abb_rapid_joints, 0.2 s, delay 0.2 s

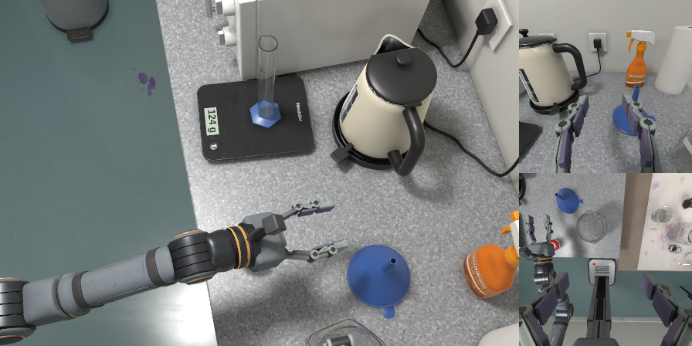R joints 114 -17 4 7 -116 19, 612 -37 441, 0 0 -100, 0 -100 0, 106. L joints 13 -2 99 -10 -39 7, 697 229 159, 96 9 -28, 9 -100 0, 55. Torso joints 800. Camera 524 1 1060, 8 35 -93, 98 -21 1
T_ROB_R: MoveAbsJ [113.8,-16.8,3.6,7.3,-116.1,18.8], vmax, fine, tool0;
T_ROB_R: g_MoveTo 105.9;
T_ROB_L: MoveAbsJ [12.9,-1.8,99.4,-9.6,-38.6,7.3], vmax, fine, tool0;
T_ROB_L: g_MoveTo 54.6;
Set_torso [800.1];

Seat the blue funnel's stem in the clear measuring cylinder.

T_ROB_R: MoveAbsJ [113.7,-16.8,3.8,7.4,-116.2,18.8], vmax, fine, tool0;
T_ROB_R: g_MoveTo 106.0;
T_ROB_L: MoveAbsJ [15.3,-5.6,85.7,3.0,-26.2,-8.9], vmax, fine, tool0;
